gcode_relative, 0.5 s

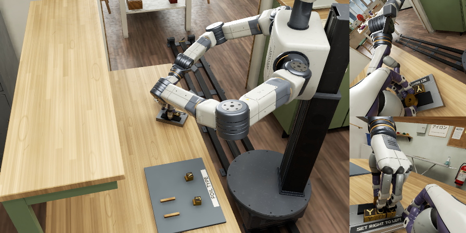R 546 139 27, -2 58 -81, 73 57 39, 0, tips 21 44 80, 17 51 125, 6 43 74, -10 40 66, -23 38 60. L 507 194 46, 0 0 -100, -5 100 0, 20, tips 15 -28 124, 24 -62 126, 6 -63 125, -10 -42 56, -22 -42 51. Base. Camera 326 1281 1004, 11 -74 -66, -99 -15 0

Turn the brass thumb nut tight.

T2 G91 G1 X-1.2 Y-0.1 Z0.8 A-0.2 B0.2 C-54.4 S5.1
